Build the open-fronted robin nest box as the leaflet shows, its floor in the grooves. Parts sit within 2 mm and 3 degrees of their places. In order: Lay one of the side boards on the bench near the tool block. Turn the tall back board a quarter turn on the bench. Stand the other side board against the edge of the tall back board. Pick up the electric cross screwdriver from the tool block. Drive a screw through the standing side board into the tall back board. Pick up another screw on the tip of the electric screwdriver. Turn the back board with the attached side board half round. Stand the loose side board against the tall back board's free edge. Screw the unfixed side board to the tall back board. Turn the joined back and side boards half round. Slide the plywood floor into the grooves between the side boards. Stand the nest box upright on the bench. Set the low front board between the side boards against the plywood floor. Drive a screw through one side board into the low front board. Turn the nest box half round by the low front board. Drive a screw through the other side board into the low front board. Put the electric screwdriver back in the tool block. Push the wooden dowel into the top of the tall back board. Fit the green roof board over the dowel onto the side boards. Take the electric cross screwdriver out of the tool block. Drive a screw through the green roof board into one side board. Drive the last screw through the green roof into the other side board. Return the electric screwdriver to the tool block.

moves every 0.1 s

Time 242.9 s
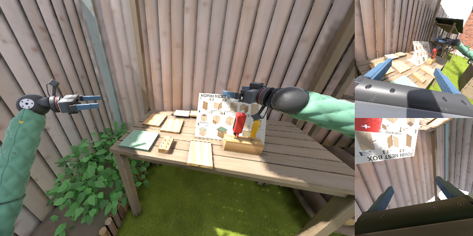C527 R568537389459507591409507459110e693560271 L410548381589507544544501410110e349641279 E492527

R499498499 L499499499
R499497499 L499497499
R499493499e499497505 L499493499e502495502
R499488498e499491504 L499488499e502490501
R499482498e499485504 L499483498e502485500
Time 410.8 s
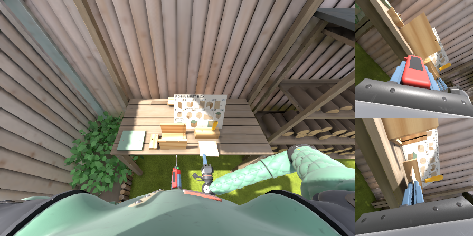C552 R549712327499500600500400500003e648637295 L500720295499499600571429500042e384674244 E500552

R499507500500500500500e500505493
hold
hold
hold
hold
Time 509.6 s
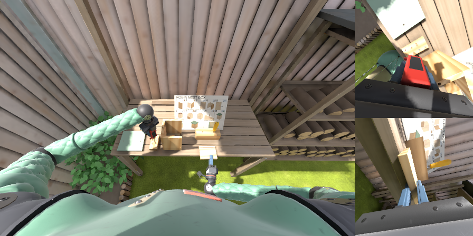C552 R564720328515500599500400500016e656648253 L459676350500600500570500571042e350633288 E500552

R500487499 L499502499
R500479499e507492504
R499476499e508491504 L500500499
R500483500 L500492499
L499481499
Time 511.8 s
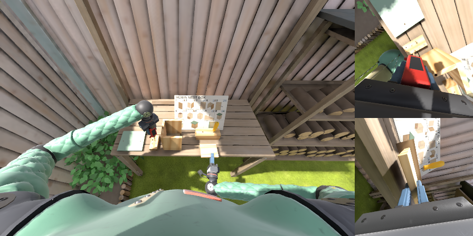C552 R564711328515500599500400500016e660644253 L460669349500600500570500571042e350632290 E500552

L500503499
L500503499
L500502500
L500502499
L500501499
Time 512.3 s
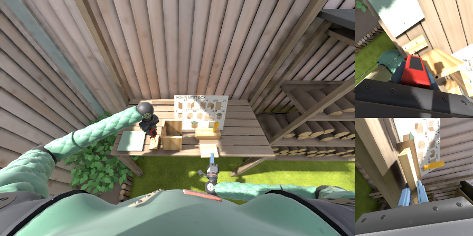C552 R564712328515500599500400500016e659644253 L460671349500600500570500571042e350632290 E500552

hold
R500498499
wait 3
L499502499
L498506500
L498507500
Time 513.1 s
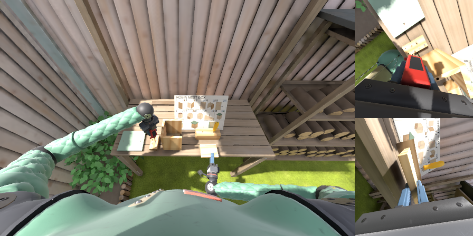C552 R564711328515500599500400500016e660644253 L459673350500600500570500571042e350633289 E500552

L498506499500500501500
L499504499
L499502499
L499500500
L499500501
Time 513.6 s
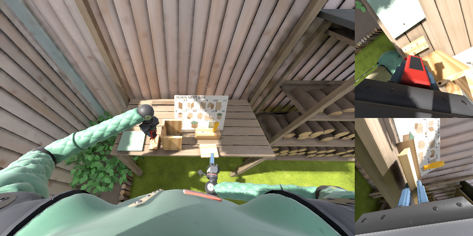C552 R564711328515500599500400500016e660644253 L459676350499600500570500571042e350633289 E500552

hold
L498499499
L498498497501500500500
hold
L500498497
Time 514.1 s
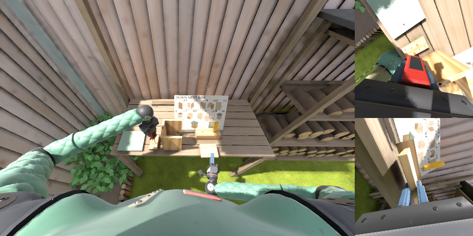C552 R564711328515500599500400500016e660644253 L459676350500600501570500571042e349633288 E500552

L501498497
L502498498
L502497499
hold
L501498500
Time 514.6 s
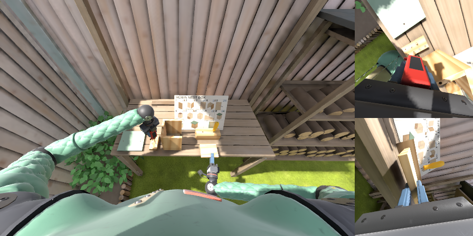C552 R564711328515500599500400500016e660644253 L459676349499600501570500571042e350633289 E500552

L501498501
L501498501
L500498501
L499498500
L499498499
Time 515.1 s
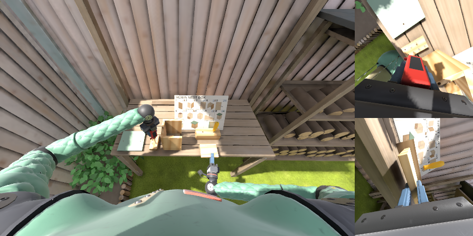C552 R564711328515500599500400500016e660644253 L459676350499600500570500571042e350633289 E500552

L498499498
L499500498
L499500498
L500500498
L499499499
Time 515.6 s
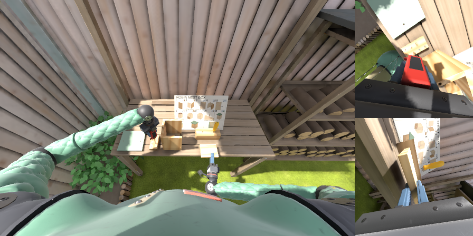C552 R564711328515500599500400500016e660644254 L459676350499600501570500571042e350633289 E500552

L500490499
L500481499e502499504
L500475499
L499474498
L500473499
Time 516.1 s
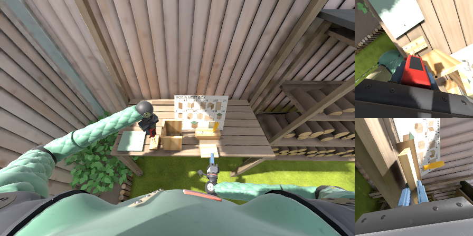C552 R564712328515500599500400500016e660644253 L459669350499600501570500571042e350632290 E500552

L500475499
L500484499
hold
hold
hold
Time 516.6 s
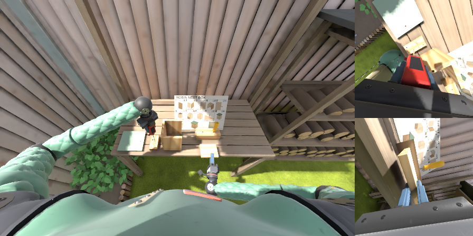C552 R564712328515500599500400500016e659644253 L459662350499600501570500571042e350630292 E500552

R491489501497498496500 L500497490496495501500e500496507
R481479504494496491500 L500496479492490503500e499490512
R472470508491493487500 L501496468488486506500e499485516
R467466511489491485500 L501496462485483507500e499482518
R467466514487490483500 L501495459483481507500e497480518
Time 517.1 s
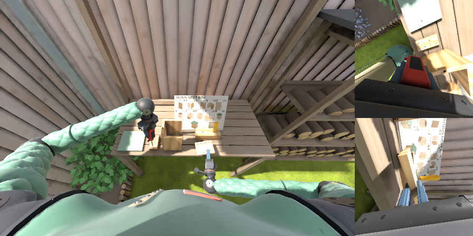C552 R556703331509508599485402510016e661641258 L460661340494599487558514580042e349625297 E500552

R471471516486489483500 L501495459483481507500e496480516
R475476519485488484500 L502495457483481507500e496481513
R479480520485488484500 L504498454483482507500e496481511
R481482521485488484500 L506506450484485506500e495480511
R482484521485489485500 L507516450487490504500e497489506
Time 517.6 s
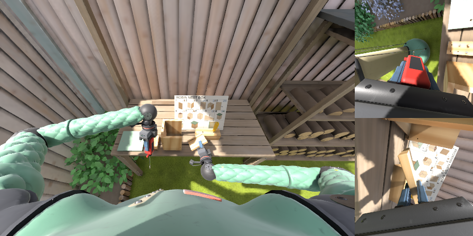C552 R541689341495537593450418529016e663634271 L462662315492588454524546585042e346615303 E500552

R482484522484488485500 L508528454493499500500e502505499
R482483522484488485500 L508538462499509497500e507518494
R483484520484489485500 L508543473505516494500e510520494
R484484520484489485500 L508544481508520492500
R484483521484488485500 L508544486510522491500
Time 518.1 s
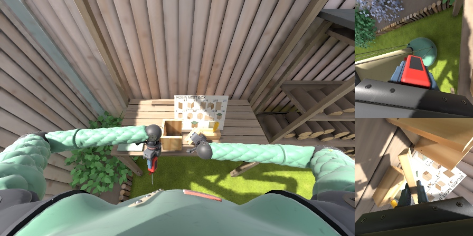C552 R532681353491564576424446536016e659626292 L466682298489589456541544580042e349621300 E500552

R485484520484488485500 L508541489511522491500
R484484519484488485500 L508541489511522490500
R485485519483489485500 L508542489511522490500e505516488
R487493515482489486500 L508540489511521491500e504516487
R490504511481489488500 L509538488513520492500
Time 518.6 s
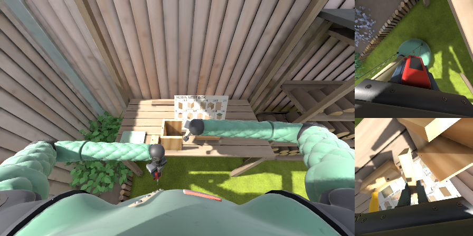C552 R524675363498585552406480529016e649616314 L470705292492597478575520563042e352630295 E500552

R494520505480490491500 L512535489515519492500
R497532500479491494500 L515532489518517492500
R498537496480493496500 L517525491520514492500
R496534496484494498500e483505511 L519519491522511493500
R493523497491497499500 L520512492523508493500
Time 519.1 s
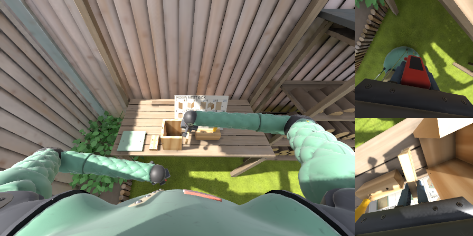C552 R522691364502598520402499517016e641615322 L478721288503599512591492540042e355638289 E500552

R490513498 L520506492525504493500
R492505498 L520498493525500493500
R494503499 L520493494525498494500
R496502499 L521488496525496494500
R496502499 L521485496525494493500
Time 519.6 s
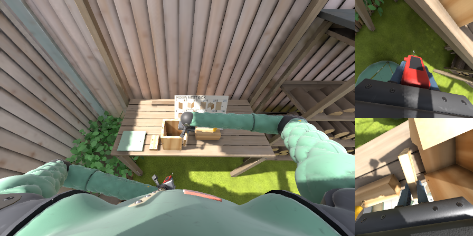C552 R518695364502598517401500516016e637618324 L489721285513583553590467529042e361650278 E500552

R497502500 L520482496525492493500e521524484
R498501500 L518481497525492494500
R499500499 L518480496525492494500
L518480495525492493500
L518479495525491493500e530521490
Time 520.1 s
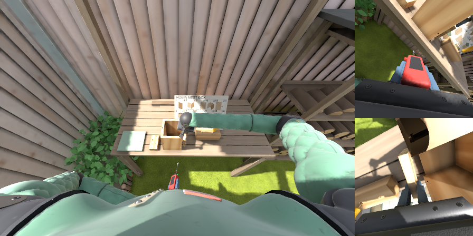C552 R517696364502598517401500517016e635618325 L497713284512554583582448522042e374662269 E500552

L518479495524491493500e528521482
L518479493524492493500e524522466
L517480493524493493500e520522455
L514484496522493494500e518518456
R499498499 L512488501518494495500e516514462
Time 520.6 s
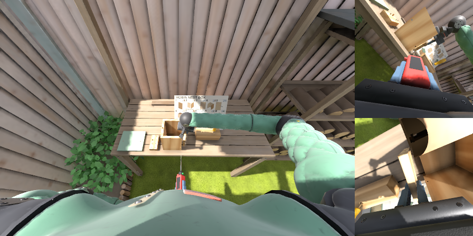C552 R516697364502598517401499517016e635618325 L507702282501509600572431505042e386674252 E500552

L506496507511497498500e508507475
L502502510e502502488
L499503509e499500497
L498502507e500500502
L499501505
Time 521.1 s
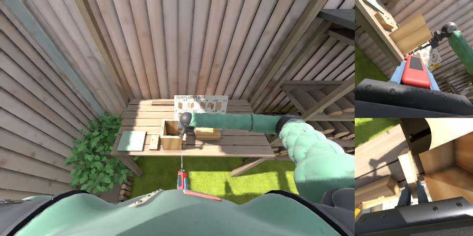C552 R516697364502598517401499517016e635618325 L509703286499500600571430501042e388676244 E500552

L499501504
L500501503
L499500502
L500499501
hold
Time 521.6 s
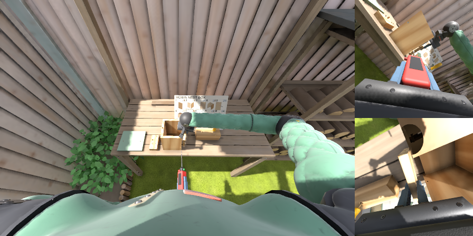C552 R516696364502598517401499517016e635618325 L509704288499500600571430501042e388675245 E500552

hold
hold
R496499498
R492499498499500500500
R488500497
R486500497499501499500
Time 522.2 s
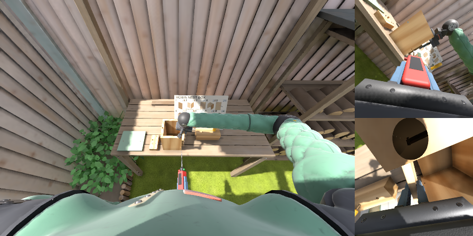C552 R513697364502599516401500517016e632619326 L509704288499500600571430501042e388675245 E500552

R490500496
R495499496
R498498495500499500500
R499498496500498500500
R499498497499497500500
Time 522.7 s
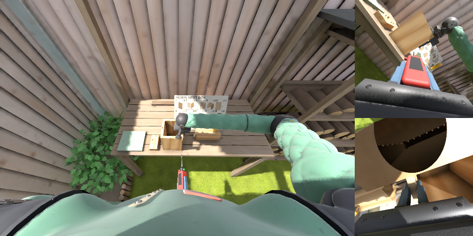C552 R511697362503599516401500516016e630620327 L509704288499500600571430501042e388675245 E500552

R499499498499495500500
R498499499500494500500
R498498499500494500500
R498498499500494500500
R498498499499494500500
